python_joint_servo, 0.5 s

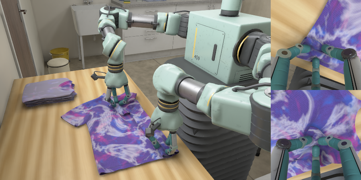R joints 97 30 -104 115 -117 93 26, 433 -106 25, 0 0 -100, -87 -50 0, 15, tips 0 -18 144, 12 7 143, -12 7 143. L joints 95 46 -103 133 -124 96 28, 365 187 18, 0 0 -100, 87 -50 0, 29, tips 0 23 147, 19 -11 146, -20 -11 146. Torso joints 264. Base. Camera 637 631 509, -32 -81 -49, -93 36 0
right.servo_j([1.692, 0.522, -1.819, 2.003, -2.044, 1.619, 0.459])
right.gripper.move(0.015)
right.move_thumb(0.000, -0.018, 0.144)
right.move_index(0.012, 0.007, 0.143)
right.move_middle(-0.012, 0.007, 0.143)
left.servo_j([1.650, 0.802, -1.803, 2.319, -2.168, 1.684, 0.484])
left.gripper.move(0.029)
left.move_thumb(0.000, 0.023, 0.147)
left.move_index(0.019, -0.011, 0.146)
left.move_middle(-0.020, -0.011, 0.146)
torso.move(0.264)
base.move(0.000, 0.000, 0.000)

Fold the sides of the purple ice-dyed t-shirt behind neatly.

right.servo_j([1.757, 0.542, -1.792, 2.016, -1.988, 1.664, 0.422])
right.gripper.move(0.038)
right.move_thumb(0.000, -0.027, 0.147)
right.move_index(0.023, 0.013, 0.147)
right.move_middle(-0.024, 0.013, 0.147)
left.gripper.move(0.030)
left.move_index(0.021, -0.012, 0.146)
left.move_middle(-0.019, -0.012, 0.146)
